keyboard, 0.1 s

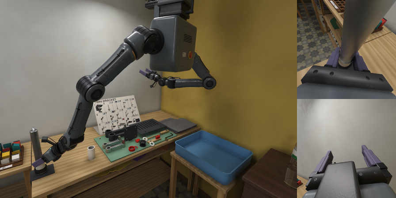R -37 108 1365, -81 -39 44, 50 -6 86, 94. L -589 559 709, -84 55 -3, -4 0 100, 43. Base. Camera 1394, 1 26 97, 100 -2 0

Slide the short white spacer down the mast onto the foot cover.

L> z17
